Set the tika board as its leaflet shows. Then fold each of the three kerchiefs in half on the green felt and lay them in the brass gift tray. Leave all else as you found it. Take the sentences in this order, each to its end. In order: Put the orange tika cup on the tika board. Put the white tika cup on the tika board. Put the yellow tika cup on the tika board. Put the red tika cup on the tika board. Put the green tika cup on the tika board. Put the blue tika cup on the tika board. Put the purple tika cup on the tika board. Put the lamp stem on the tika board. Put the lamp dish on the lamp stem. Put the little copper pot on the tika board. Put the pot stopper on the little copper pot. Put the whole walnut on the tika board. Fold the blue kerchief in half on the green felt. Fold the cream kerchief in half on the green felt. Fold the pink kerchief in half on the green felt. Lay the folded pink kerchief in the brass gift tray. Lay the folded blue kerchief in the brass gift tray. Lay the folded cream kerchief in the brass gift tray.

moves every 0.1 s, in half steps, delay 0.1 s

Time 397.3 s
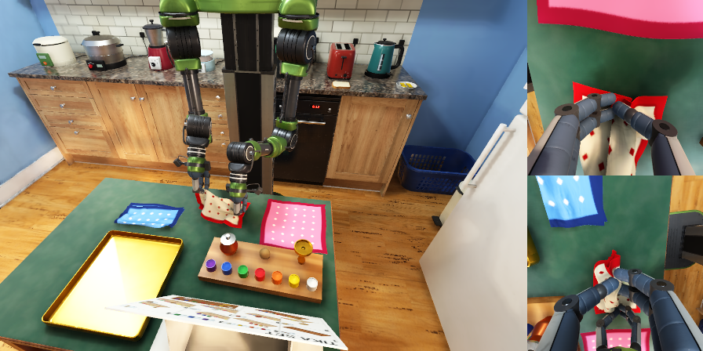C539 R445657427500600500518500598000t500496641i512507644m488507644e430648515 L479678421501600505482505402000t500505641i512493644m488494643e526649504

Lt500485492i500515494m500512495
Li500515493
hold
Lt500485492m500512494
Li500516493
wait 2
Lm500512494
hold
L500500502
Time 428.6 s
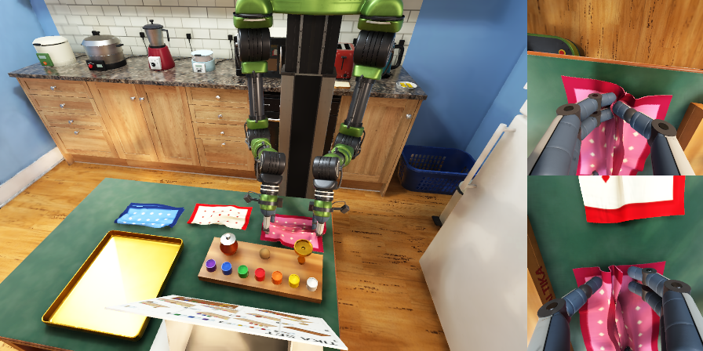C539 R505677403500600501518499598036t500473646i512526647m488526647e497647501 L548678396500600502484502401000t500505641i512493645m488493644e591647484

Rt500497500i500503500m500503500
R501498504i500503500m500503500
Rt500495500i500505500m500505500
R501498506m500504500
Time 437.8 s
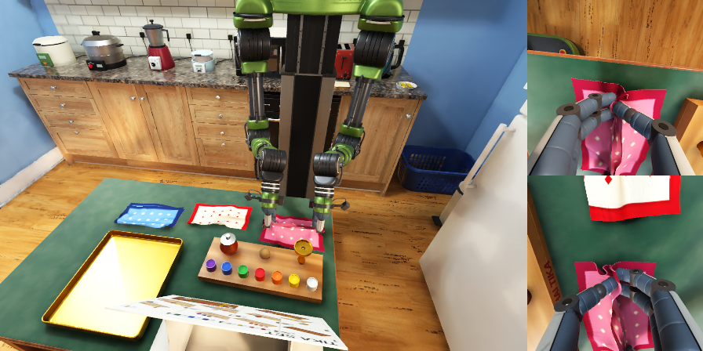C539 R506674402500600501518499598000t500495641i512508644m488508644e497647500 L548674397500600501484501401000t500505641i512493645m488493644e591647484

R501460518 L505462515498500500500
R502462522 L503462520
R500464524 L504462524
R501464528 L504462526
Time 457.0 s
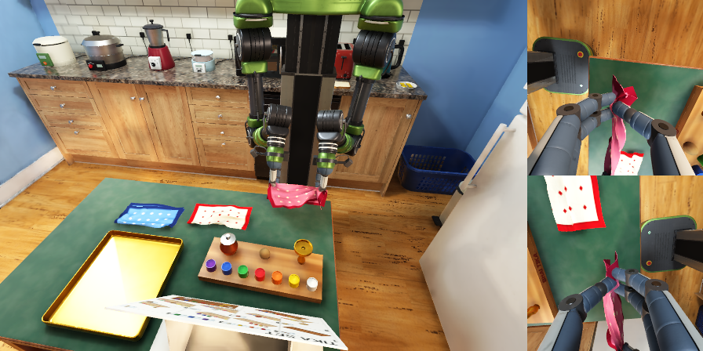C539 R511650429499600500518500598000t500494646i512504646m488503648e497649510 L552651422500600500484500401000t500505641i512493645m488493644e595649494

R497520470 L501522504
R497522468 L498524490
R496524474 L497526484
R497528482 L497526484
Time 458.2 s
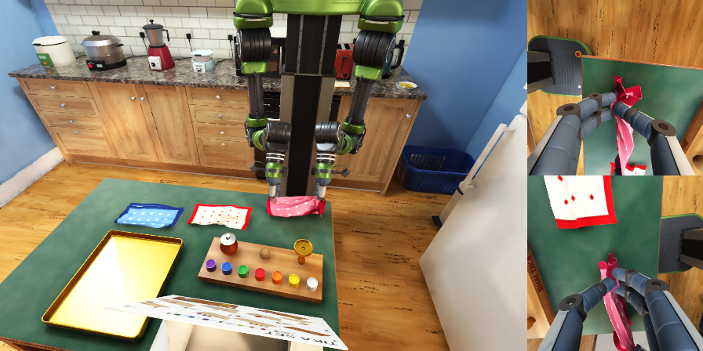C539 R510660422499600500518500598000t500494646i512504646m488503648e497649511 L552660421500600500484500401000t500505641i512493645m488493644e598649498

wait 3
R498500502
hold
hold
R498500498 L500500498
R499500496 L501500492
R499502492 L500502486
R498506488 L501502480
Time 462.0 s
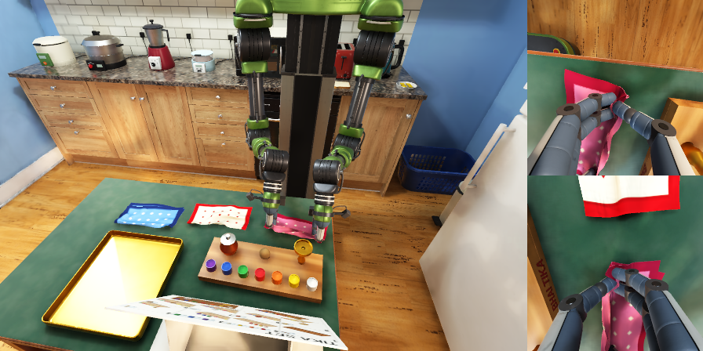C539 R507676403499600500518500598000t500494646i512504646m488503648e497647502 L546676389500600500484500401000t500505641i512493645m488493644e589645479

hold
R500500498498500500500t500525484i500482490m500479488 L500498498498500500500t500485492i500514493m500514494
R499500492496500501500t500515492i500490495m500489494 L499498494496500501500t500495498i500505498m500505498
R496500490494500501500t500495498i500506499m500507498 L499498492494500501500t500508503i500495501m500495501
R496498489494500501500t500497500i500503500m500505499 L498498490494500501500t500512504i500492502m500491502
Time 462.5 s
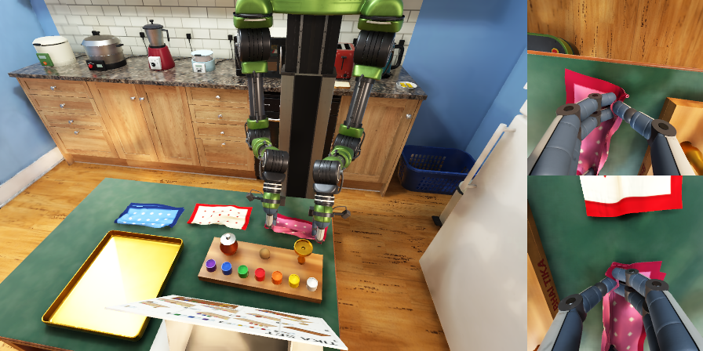C539 R507676403499600499518501598000t500494646i512505646m488503647e497647502 L546676388500600499484499401000t500505642i512492645m488493645e589645479

R498498488494500501500t500488500i500512501m500513499 L498498490494500501500t500517504i500487502m500487502
R498498488494500501500t500487501i500513501m500515500 L498498490492500501500t500511502i500491501m500490501
R498498486492500501500t500490500i500510500m500511500 L498496490492500501500t500505500m500495500
R498496486492500501500i500505500m500505500 L498496490490500502500i500499500m500499500
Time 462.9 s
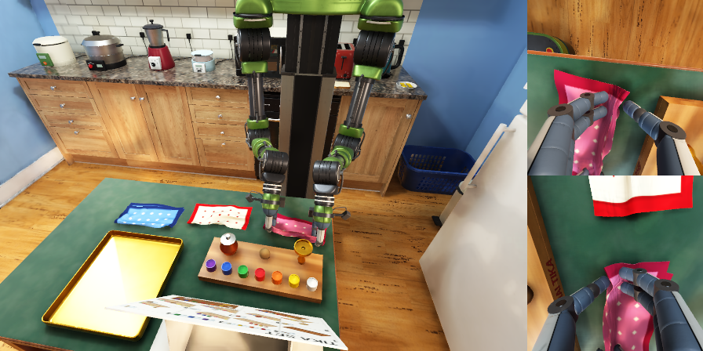C539 R506676400499600496518504598017t500482645i512516647m488517646e497647501 L546676386499600496484496401022t500520646i512481647m488481646e589645479

R498496486492500501500t500499500 L498496488490500502500
R498496488492500501500 L498496488490500502500
R498498486492500501500 L498496488490500502500
R498498486492500501500 L498498488490500502500
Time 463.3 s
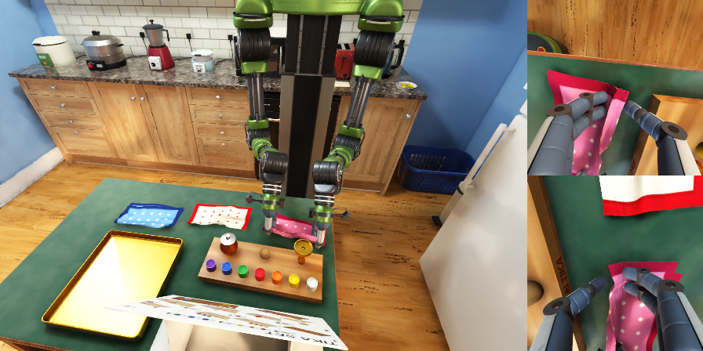C539 R506676398498600492518508598022t500480645i512519646m488519646e497647501 L546676384498600491484491402022t500520645i512481647m488481647e589646480

R498498486492500501500 L498498488490500502500
R498498486492500501500 L498498488490500502500
R498498488492500501500 L498498488490500502500
R498496488492500501500 L498496488490500502500
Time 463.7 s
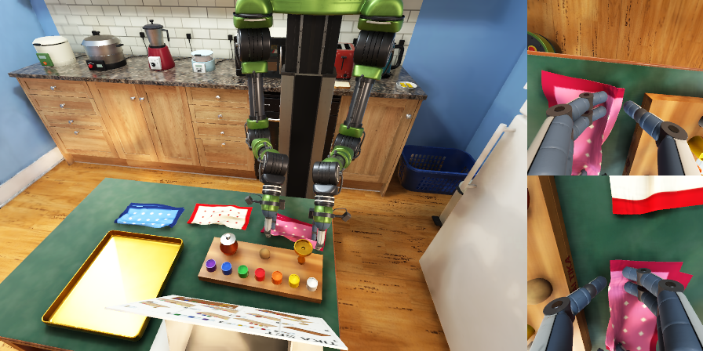C539 R506675395497599488518513598022t500480645i512519646m488519646e497647501 L545675382497599485484485402022t500520645i512481647m488481647e589646480

R498492488492500499500 L498492486490500502500
R498488488t500499500i500501500m500501500 L498486488492500501500t500501500i500499500m500499500
R498478490494500501500 L498478490494500501500
R499468492t500497500i500503500m500503500 L499468494t500503500i500497500m500497500
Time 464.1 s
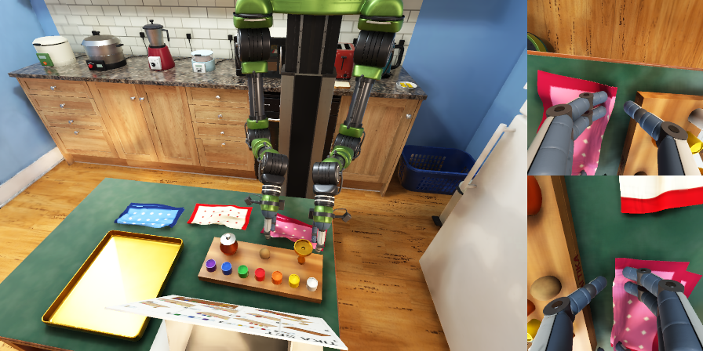C539 R505674393497599484518516597023t500479645i512519646m488520646e497647501 L545674379496598481484480403023t500521645i512481647m488480647e590646481

R502458500500500500500t500498500 L500458502502500500500m500498500
R503450508504500499500t500496500i500504500m500504500 L502450512508500499500t500503500i500496500m500496500
R503448520510500498500 L504448522512500498500
R505450530514500498500t500496500i500504500m500504500 L505450530516500497500t500504500i500496500m500496500
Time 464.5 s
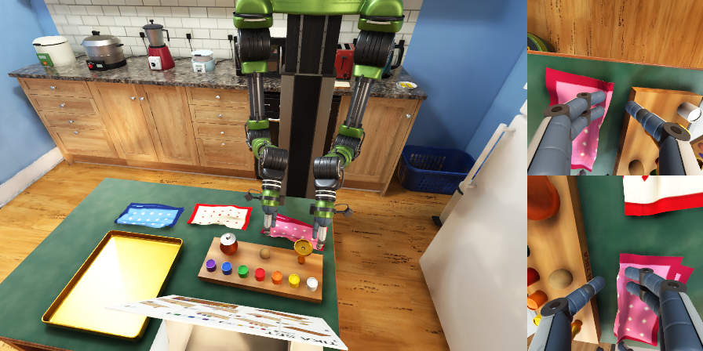C539 R505668393497599484518516597029t500476645i512522647m488523646e498647499 L545668380497598482484482403029t500524645i512477647m488477647e589645479

R506456537514500498500 L506458537518500497500
R507464539514500498500t500497500i500503500m500503500 L507464539518500497500t500503500i500497500m500497500
R506474535512500498500 L506474535516500497500
R505482530510500498500t500499500 L505482528
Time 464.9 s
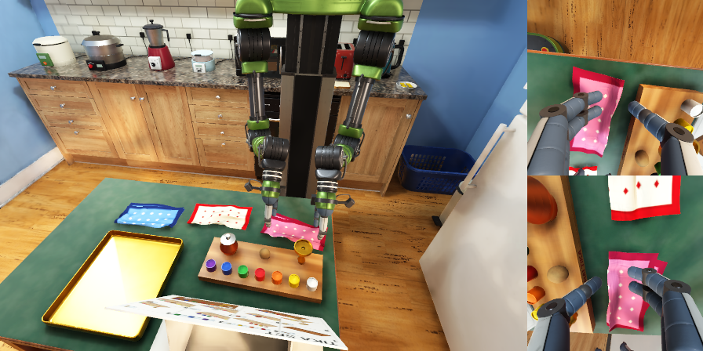C539 R506661398498600491518509598037t500472646i512526647m488526646e498646497 L546662385498600491484491402036t500527645i512474647m488474647e587644477

Ri500501500 L503492518
L502496510504500499500
R501498506 L501498506
hold
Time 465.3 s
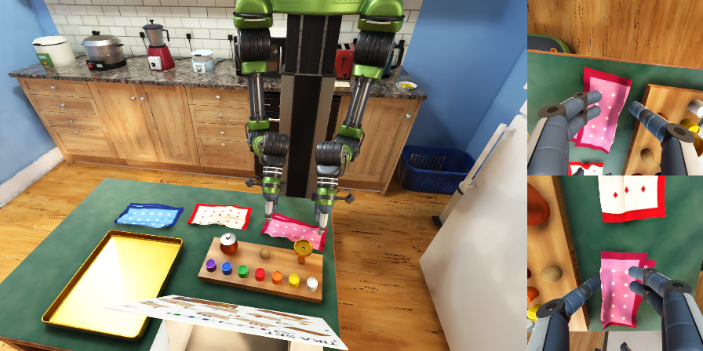C539 R507660401499600495518506598038t500472646i512527647m488527646e498646497 L546660388499600495484494401038t500528645i512473647m488473647e587644476

hold
hold
R500504502t500497500i500503500m500503500
R500508500498500500500t500496500i500504500m500504500
R500512500t500495500i500506500m500505500
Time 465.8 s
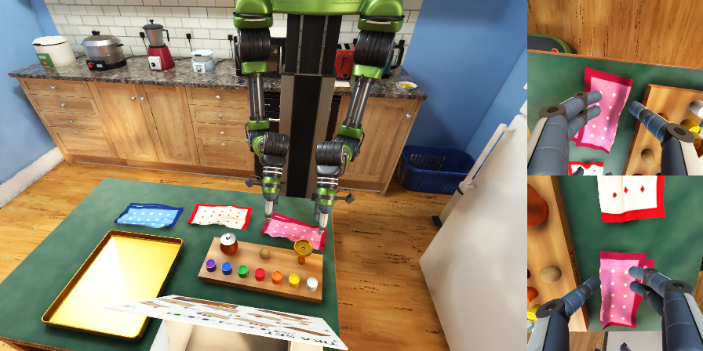C539 R507660401499600495518505598041t500471646i512528647m488528646e498646497 L546660388499600495484495401038t500528645i512473647m488473647e587644476

R502512500496500501500i500504500
R502516502t500495500i500505500m500505500
R502522502496500501500
R500526502496500501500t500494500i500506500m500506500
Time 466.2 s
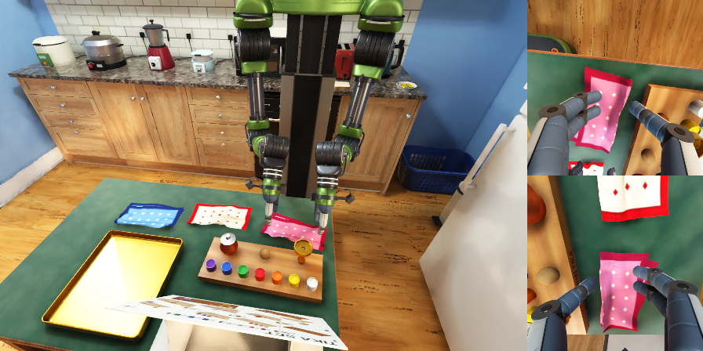C539 R507663401499600493518507598051t500465646i512533647m488533646e498646498 L546660388499600495484495401038t500528645i512473647m488473647e587644476

R500528502496500501500t500496500i500504500m500504500
R500528500t500494500i500506500m500506500
R502528500496500501500t500496500i500504500m500504500
R502528500t500494500i500506500m500506500
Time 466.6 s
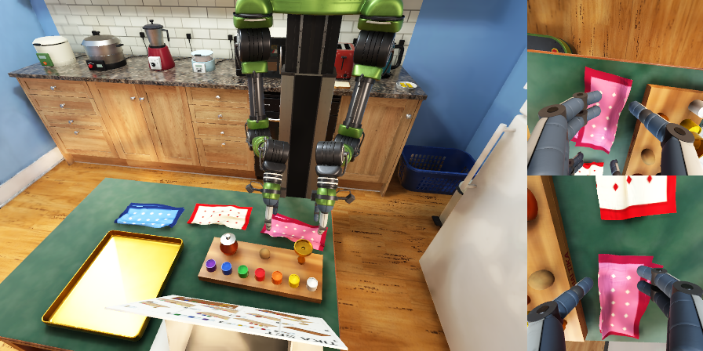C539 R507667401498600491518509598062t500459646i512539647m488539646e498647501 L546660388499600495484495401038t500528645i512473647m488473647e587644476

R502528502496500501500t500497500i500504500m500504500
R500526502t500495500i500505500m500505500
R500522500i500504500m500504500
R500520498t500496500i500504500m500504500
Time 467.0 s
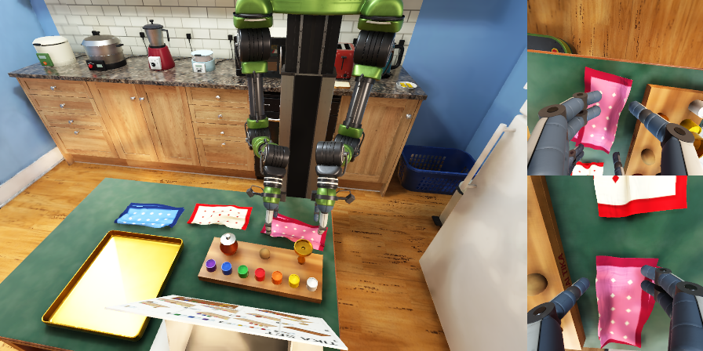C539 R507672401498599490518510598073t500454646i512544647m488544646e497648504 L546660388499600495484495401038t500528645i512473647m488473647e587644476

R500518498t500497500i500503500m500503500
R500514498
R500510500
R500508502
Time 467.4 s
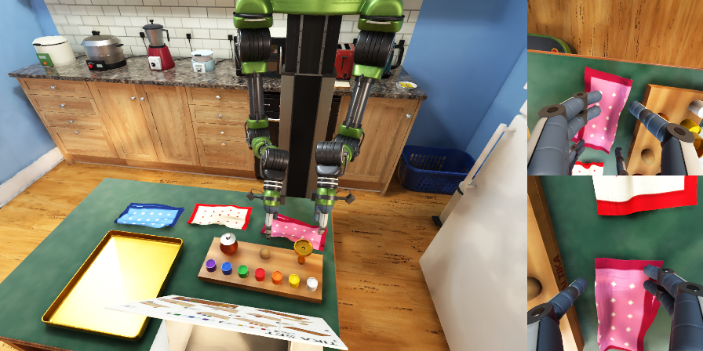C539 R507675400498599490518511598079t500451646i512547647m488547646e497648504 L546660388499600495484495401038t500528645i512473647m488473647e587644476

R500506502
R503504506
R505502507
R508500511
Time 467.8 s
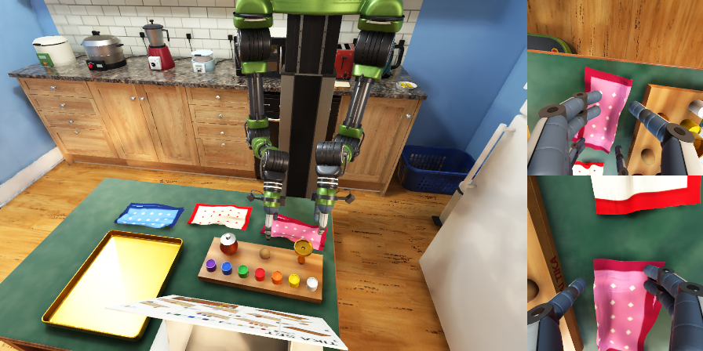C539 R507676400498599490518511598079t500451646i512547647m488547646e497648505 L546660388499600495484495401038t500528645i512473647m488473647e587644476

R510500512
R510500512i500501500
R510500512
R510500512
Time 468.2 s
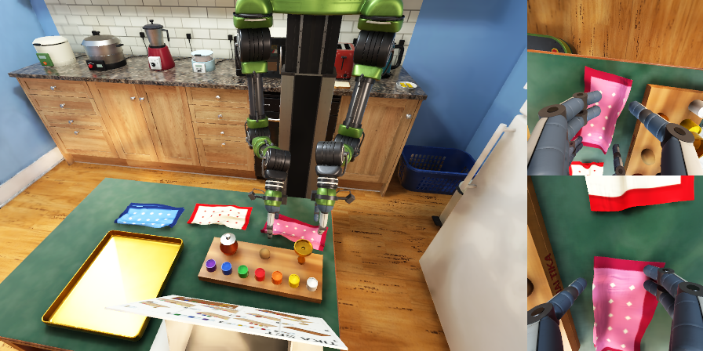C539 R508676402498599490518511598079t500451646i512547647m488547646e497648506 L546660388499600495484495401038t500528645i512473647m488473647e587644476

R510500512i500502500
R510500512m500501500
R510500512
hold
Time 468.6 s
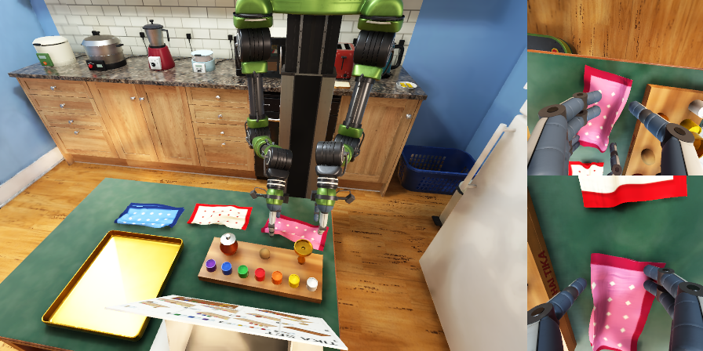C539 R510676404498599490518510598079t500451646i512547647m488547646e497648507 L546660388499600495484495401038t500528645i512473647m488473647e587644476

hold
Ri500502500
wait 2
R500494502500502500500t500501500i500501500m500500501 L500500500
R498486500502502500500t500500499i500500501 L500502498
R498480500502502500500t500504500i500497500m500497500 L499504496
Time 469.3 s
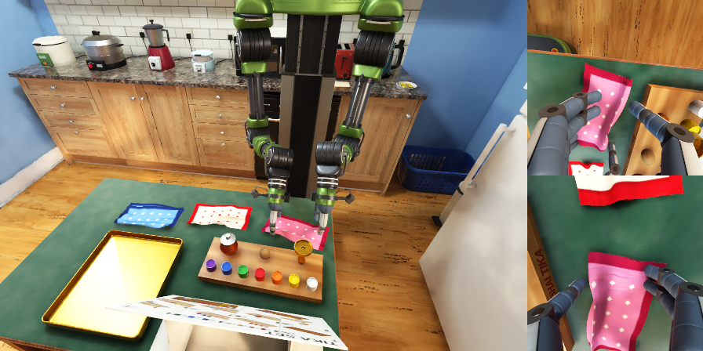C539 R511676404498599490518510598079t500451646i512548647m488547646e497649508 L546660388499600495484495401038t500528645i512473647m488473647e587644476

R498478498502502500500t500503500m500497500 L497506496i500501500m500501500
R497482496502504500500t500504500i500496499m500496499 L497508494500502500500
R495486493504504499500t500505500i500497500m500497500 L497512494
R494490491504504499500t500515499i500490500m500490500 L497514492502504500500t500499500
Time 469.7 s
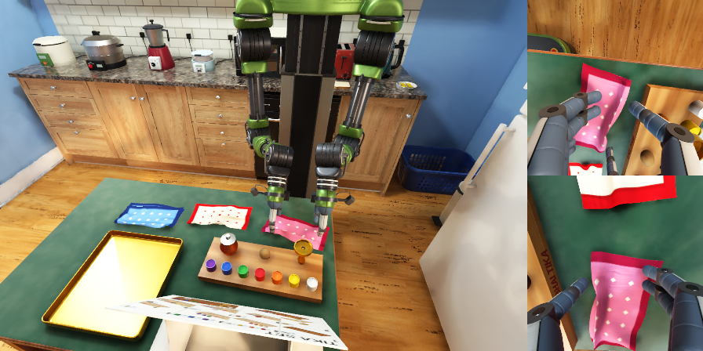C539 R510673404498600491519509598073t500454645i512545646m488545647e498648506 L546661387499600495484495401037t500528645i512474647m488473647e587644476

R492494489506504499500t500505500i500495500m500495500 L496514490t500501500i500501500
R492494489504506499500t500502500i500495500m500495500 L496514490504504499500t500497499i500503499m500503499
R492492489504506499500t500505500i500495500m500495500 L496514490t500499500i500501500m500501500
R492492491504506499500t500513498i500491499m500491499 L496514490504502499500t500497500i500503500m500502500
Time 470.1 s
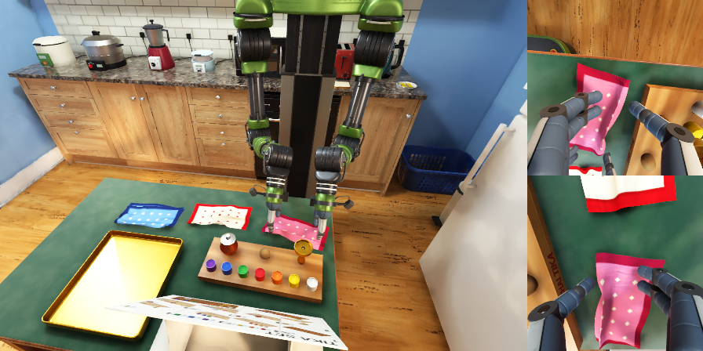C539 R509672402499600494522506597059t500463645i512539646m488538647e498647502 L545664386499600497482496402036t500528645i512475647m488474647e586643475

R494494491504504499500t500505500i500495500m500495500 L496514490502502500500t500499501i500500501
R494496489504504499500t500501500i500498500m500498500 L497516492502504500500t500498500i500502500m500502500
R494500491504506499500t500504500i500496500m500495500 L497518494502504500500t500501500i500501500m500500501
R492502491504506499500t500501501i500497500m500497500 L497520494502504500500t500499500i500500499m500501500
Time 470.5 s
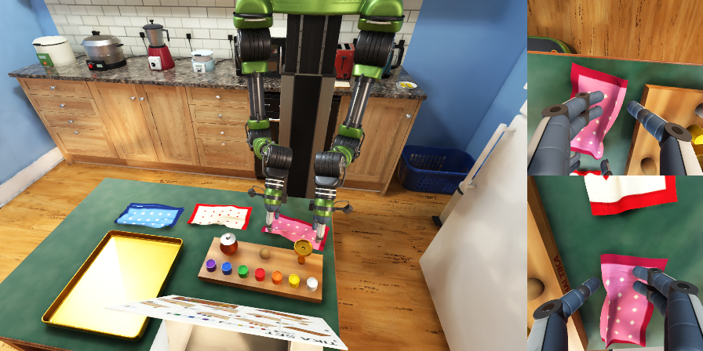C539 R508671400499600496525504597045t500470645i512533646m488532646e498647499 L545666384499600498481498402032t500525645i512476647m488476646e586643473

R492504491504506499500t500503500i500497500m500497500 L497522494502504500500i500501500
R492504491504506499500t500511497i500491498m500491498 L497520494502504500500
R494504491504506499500t500503500i500496500m500495500 L497520494502504500500
R495508493504504499500t500500501i500496501 L497520496
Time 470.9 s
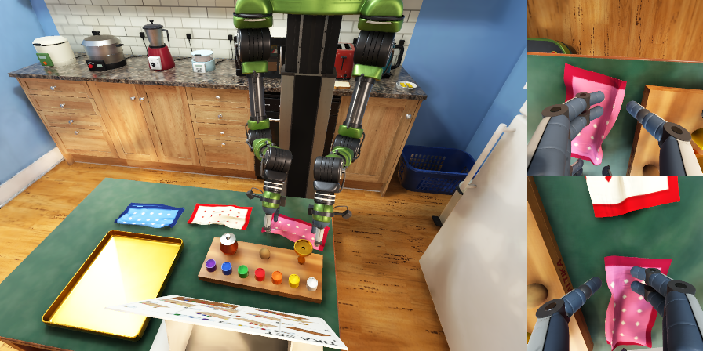C539 R507672399499600499528501596036t500475644i512528646m488528646e498646497 L544670383500600500478500402030t500524645i512477647m488477647e586643473

R497512494t500501500i500499500m500498500 L500520498502502500500
R498514498502502500500t500508498i500494499m500494499 L500520500
R498516498502500500500t500500501i500499500m500500501 L500520500502500500500
R498514500504500499500t500501500i500497500m500498500 L500518502502500500500t500499500
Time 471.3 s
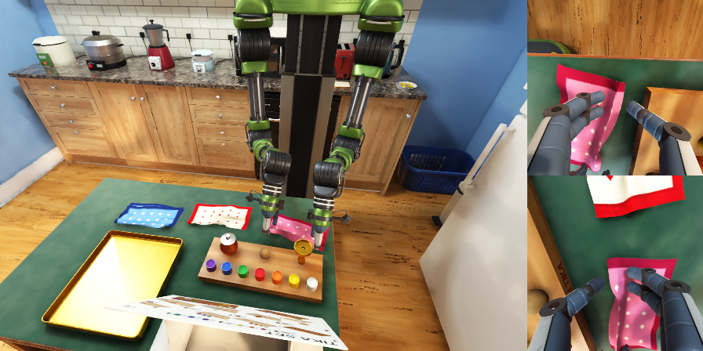C539 R506674398499600501530500595027t500479644i512523646m488522646e498645495 L544673382500600501477501403030t500524645i512478647m488477647e586643472

R500512500t500496502i500500501m500501501 L500514502504500499500t500499500i500501500
R500510500 L500512500t500496499i500504499m500503499
R500508502502500500500 L500510500t500499500i500501500m500501500
R500506502 L500506502502500500500i500499500
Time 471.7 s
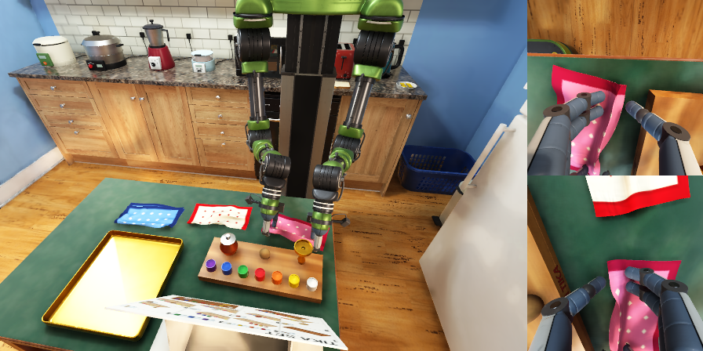C539 R506676397500600502530498595026t500478645i512522646m488522646e498645495 L544676382500600502477502403029t500523645i512478647m488477647e586642472

L500502502
Li500499500
hold
hold
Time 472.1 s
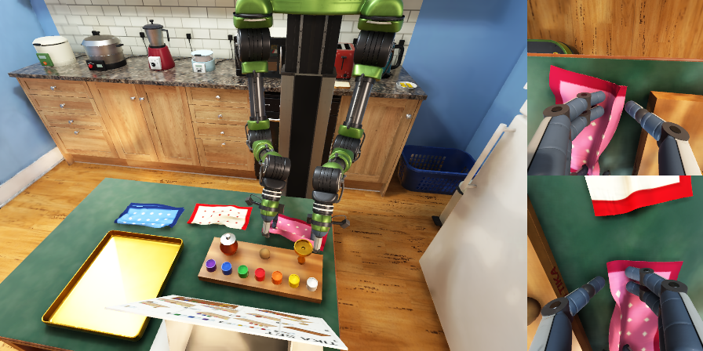C539 R506677397500600503530497595028t500477646i512522646m488522647e498645494 L544677382500600504477504403027t500522645i512478647m488478646e586642472

R500500502t500502500i500499500m500498500 L500500502t500499500i500501500m500501500
R501500504t500507498i500495499m500495499 Lt500494499i500505499m500505499
Rt500505500i500495500m500495500 L499502504t500496500i500505500m500505500
R501500504t500504499i500497499m500497499 Lt500499500i500501500m500502500
Rt500510497i500493498m500492498 Lt500493497i500506498m500506498
Rt500514494i500490496m500489496 Lt500499500i500501500m500502500
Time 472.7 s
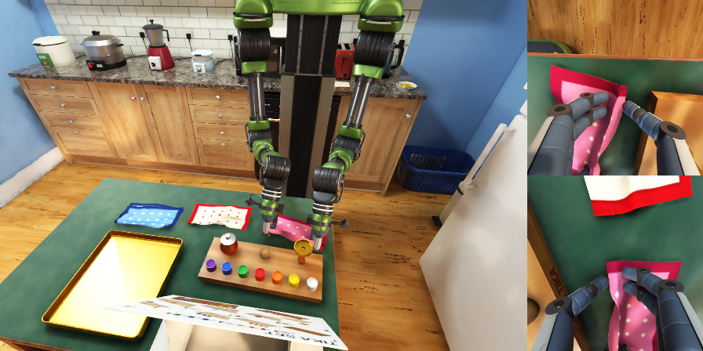C539 R506677398500600503530497595018t500482645i512518646m488518646e498645495 L544677382500600504477504403020t500519645i512482646m488482646e586642472

Rt500510496i500492498m500492497 Lt500495499i500504499m500504499
Rt500503499i500496499m500496499 Lt500492497i500507498m500507498
Rt500498502i500500501m500501501 Lt500503501i500498501m500498501
Lt500502502i500500501m500500501
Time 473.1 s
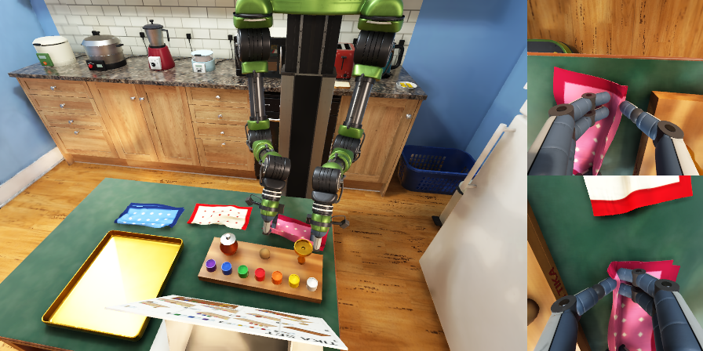C539 R506677398500600503530497595000t500493641i512511644m488509643e498645495 L544677382500600504477504403010t500513643i512486645m488486645e586642472

R502498502t500500501i500499501m500500501 Lt500500501i500500501m500500501
Lt500491497i500507498m500507498
Rt500500501m500500501 L501498504t500487494i500510496m500510496
Rt500501500m500499500 Lt500488495i500510496m500510496
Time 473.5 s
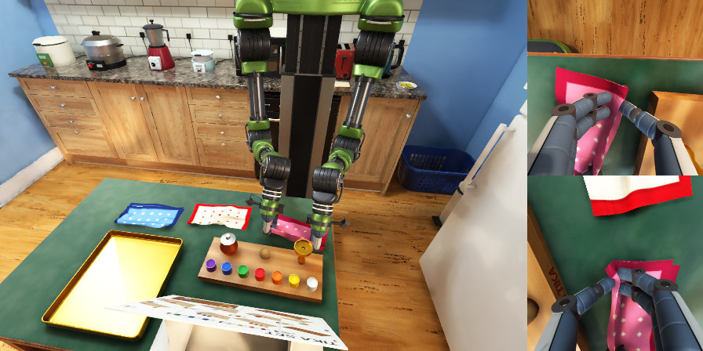C539 R506677398500600503530497595002t500492643i512511645m488510645e498645495 L544677382500600504477504403007t500512644i512488646m488487646e586642472

Rt500505498i500495498m500496499 Lt500491496i500508497m500508497
R501498504m500495499 L498498502t500494498i500506498m500506498
Rt500507497i500493498m500494498 Lt500492496i500508497m500508497
Rt500513493i500488495m500489495 L498500502t500485492i500513494m500513494
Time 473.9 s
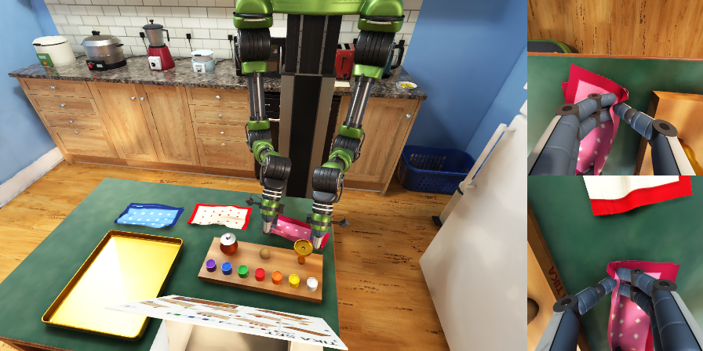C539 R506677398500600503530497595000t500494642i512509645m488508645e498645495 L544677383500600504477504403000t500505641i512493644m488492644e586643472

R502500502t500518490i500485493m500485493 Lt500484491i500514494m500514494
Ri500485493m500484493 L499500504
R502500502 Lt500484491m500514494
R502498502t500517490 Li500514494
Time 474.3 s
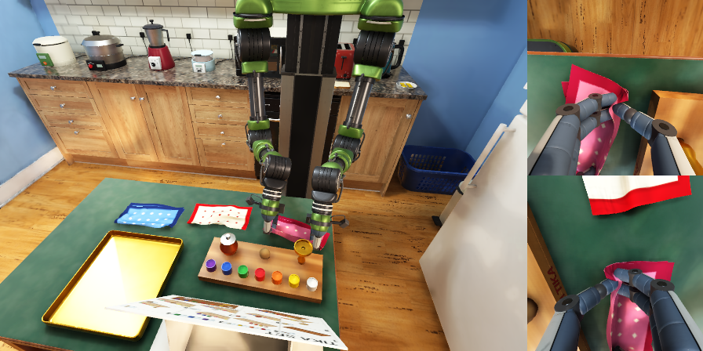C539 R506677398500600503530497595000t500496641i512507644m488507644e498645495 L543677383500600504477504403000t500505641i512494644m488493644e586642472

Rm500484492
Li500514493m500514493
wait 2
R500494502 L501494504
R501490504 L501488504500498500500
R501480506 L501478508
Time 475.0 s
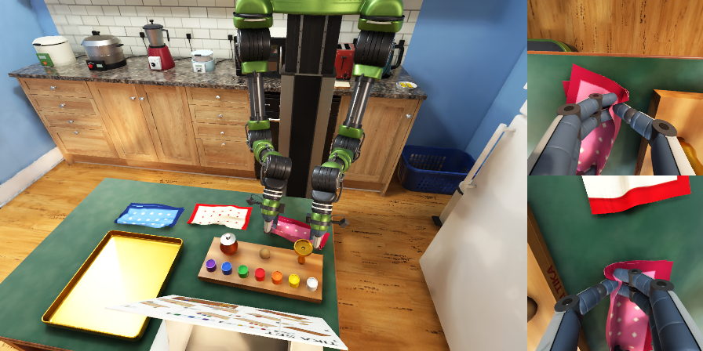C539 R507677398500600503530497595000t500496641i512506644m488507644e498645495 L543677383500600504477504403000t500505641i512494644m488493644e586643472

R501472506 L502470512498496500500
R501464508498498500500 L505462515498494500500
R502460510 L505456517498494500500
R502458512 L505454519498494500500
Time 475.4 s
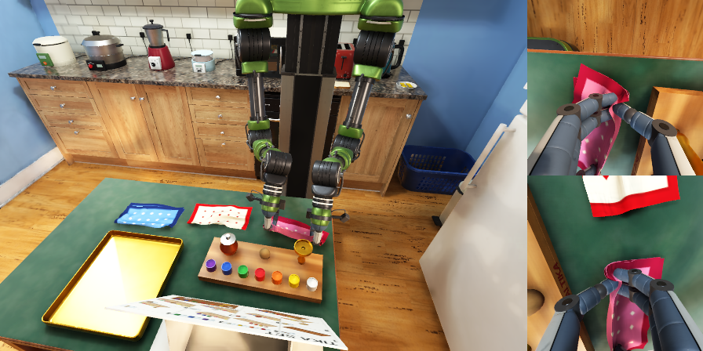C539 R507673399500600503529498596000t500496641i512506644m488507644e499645495 L544672385500600503479503402000t500505641i512494644m488494644e586643473

R502458512498498500500 L506454521498494500500
R502458514 L506454523498494500500
R503458516498498500500 L507454527
R503458518498496500500 L507456527498496498500
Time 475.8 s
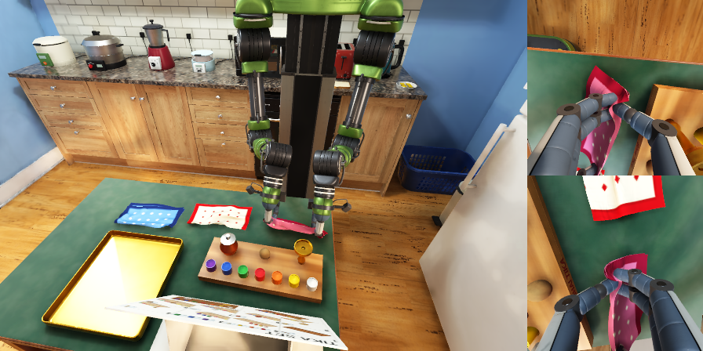C539 R507666400500600502528498596000t500496641i512506644m488507644e499645494 L544665388500600502483502402000t500505641i512494644m488494644e586643474

R503458518 L507456529498496498500
R503458520498496500500 L507458531498494500500
R503458520 L508458533
R504460522500496500500 L510460535500494500500
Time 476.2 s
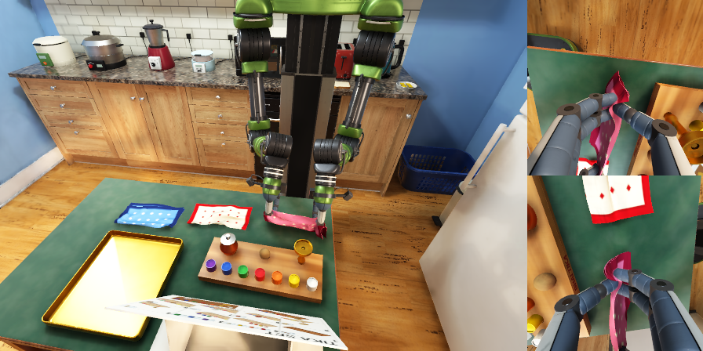C539 R507660403500600501527500596000t500496641i512506644m488507644e499645494 L545659392500600501485500401000t500505641i512494644m488494644e586644475

R504460524 L510462535
R504462526500496500500 L508466537500496500500
R505464528 L509468539500496500500
R505466530 L509470541500496500500
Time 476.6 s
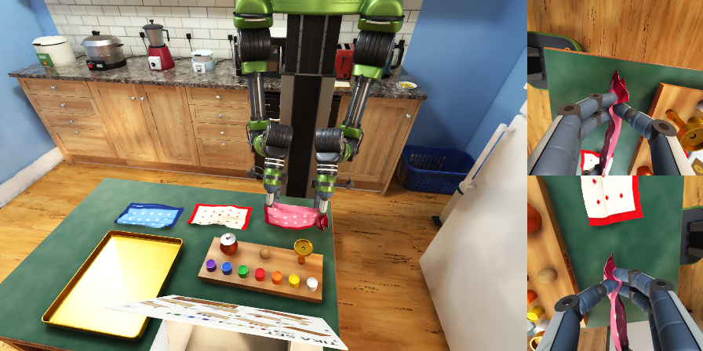C539 R508653407499600500525500597000t500496641i512506644m488507644e499645494 L547653397500600500487500401000t500505641i512494644m488494644e586644477

R505468532500498500500 L509470541500496500500
R505472530 L509474539500496500500
R505476528500498500500 L508478535
R504482522 L505484530
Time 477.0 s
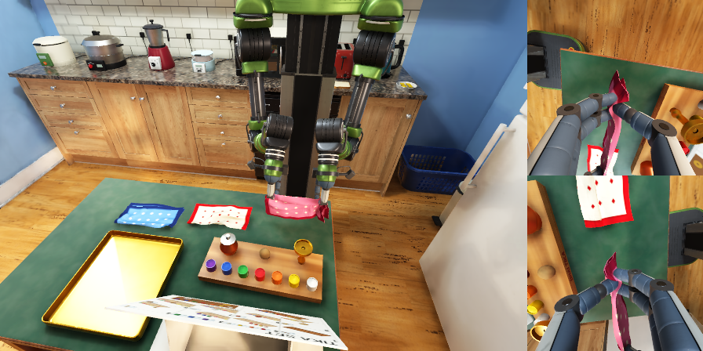C539 R509649411500600500524500597000t500496641i512506644m488507644e500645495 L548648404499600500490500401000t500505641i512494644m488494644e587645479

R503486518 L504488522
L502492514
R501494506
hold
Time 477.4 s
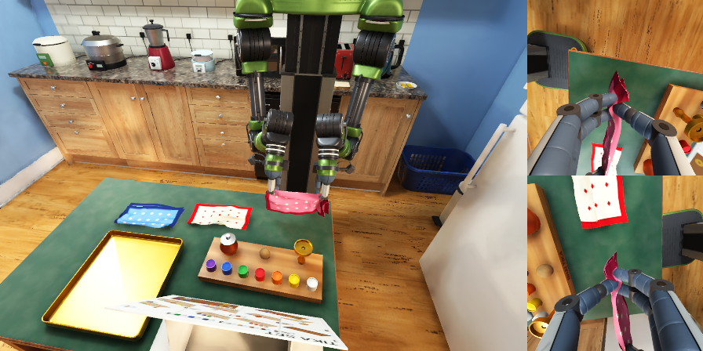C539 R509647413500600500523500597000t500496641i512506644m488507644e500646496 L549647407500600500490500400000t500505641i512494644m488494644e587645481

hold
L500498502500498500500
hold
hold
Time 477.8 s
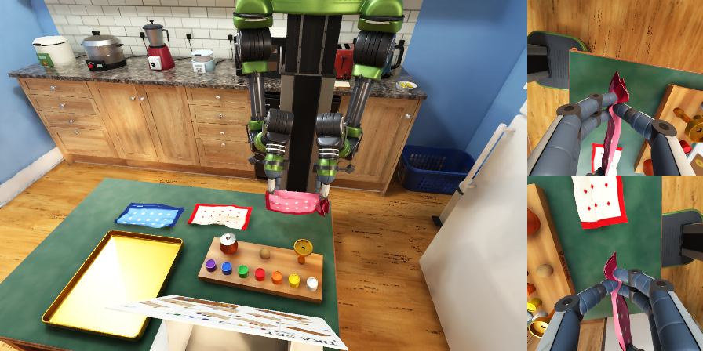C539 R509646413500600500523500597000t500496641i512506644m488507644e500646496 L549647407500600500491500400000t500505641i512494644m488494644e587645481

hold
B500499500
B501495500
B502489500
B504480500
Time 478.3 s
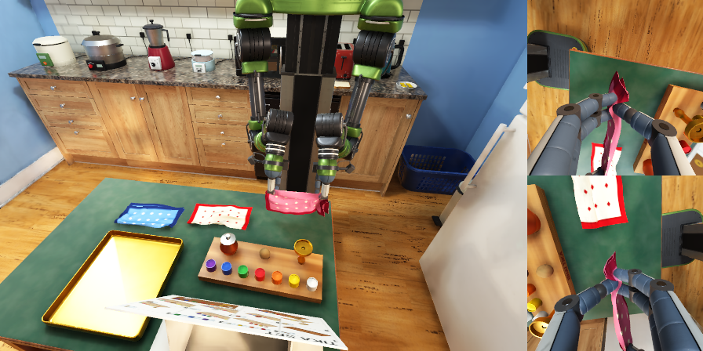C539 R509646414499600500523500597000t500496641i512506644m488507644e499646496 L549646407499600500491500400000t500505641i512494644m488494644e586645480

B506472500
B509464500
B510458500
R498500502 B511451500
